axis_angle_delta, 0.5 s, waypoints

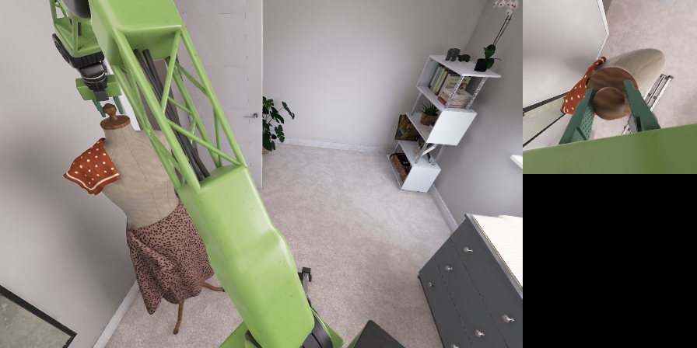R 942 -30 1555, 33 -10 -94, -29 -96 0, 46. Base. Camera 1 135 1904, 55 -55 -63, -71 -71 0

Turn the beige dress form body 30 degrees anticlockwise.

position: 0.0 -0.1 0.0; gripper: 2.6
